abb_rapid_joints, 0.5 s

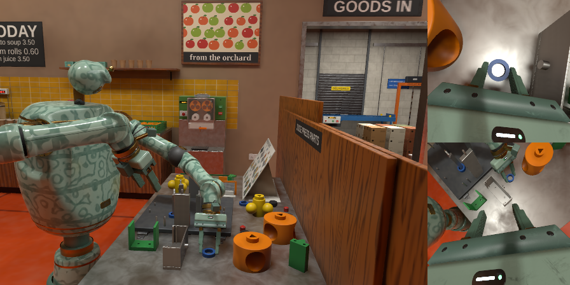R joints 106 63 -91 115 -92 77 -44, 448 -192 1144, 16 51 -84, 95 -30 1, 58. L joints 70 9 -82 53 -107 61 -58, 578 -21 875, 12 -52 -85, -97 -22 0, 44. Torso joints 375. Base. Camera 888 -948 1418, -30 94 -17, 95 31 2
T_ROB_R: MoveAbsJ [105.8,63.2,-90.6,115.2,-92.2,77.3,-44.0], vmax, fine, tool0;
T_ROB_R: g_MoveTo 57.5;
T_ROB_L: MoveAbsJ [69.8,9.3,-82.4,53.2,-107.4,60.7,-58.1], vmax, fine, tool0;
T_ROB_L: g_MoveTo 44.5;
Set_torso [375.1];
Set_base [0.0,0.0,0.0];

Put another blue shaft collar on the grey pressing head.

T_ROB_R: MoveAbsJ [105.9,63.2,-90.6,115.3,-92.3,77.4,-43.9], vmax, fine, tool0;
T_ROB_L: MoveAbsJ [73.3,12.9,-83.2,61.1,-109.0,63.2,-52.8], vmax, fine, tool0;
T_ROB_L: g_MoveTo 34.6;
